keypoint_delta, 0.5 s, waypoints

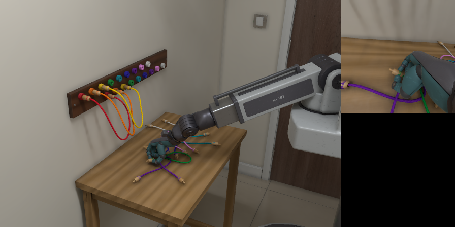R -68 781 1226, -33 89 -32, -58 7 81, 0, tips 18 36 104, 19 59 104, 7 32 75, -8 29 68, -17 31 59. Base. Camera 784, 0 42 91, 100 -1 0

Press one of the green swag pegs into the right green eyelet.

R553397462517510511519513522t504527479i506475478m500500495r500500495l500500497 B500500500
